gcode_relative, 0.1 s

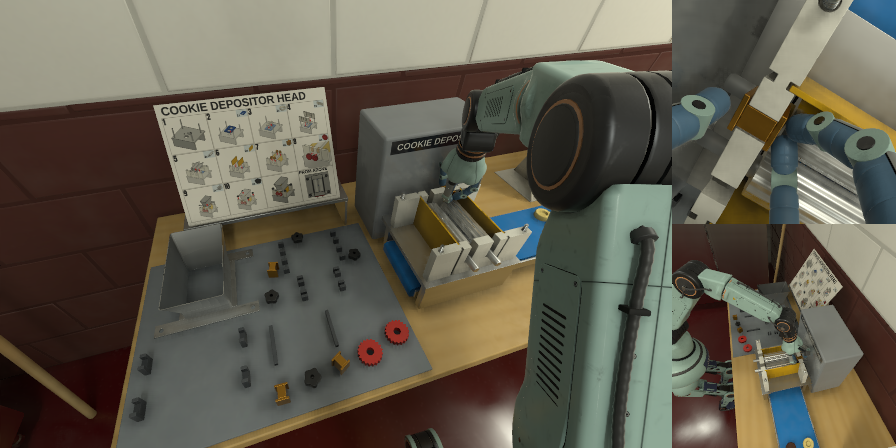R 524 -266 970, 21 -15 -97, -98 -1 -21, 28, tips 0 -46 147, 8 5 147, -8 5 146. Base. Camera 56 187 1437, 68 -21 -70, -29 -96 0

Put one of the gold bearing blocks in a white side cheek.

G91 G1 X-3.6 Y2.2 Z11.0 A0.1 B0.2 C0.4 S76.6
M100 (thumb) 0.0 -5.9 -1.0
M100 (index) 3.9 3.0 0.0
M100 (middle) -11.0 6.0 -1.9
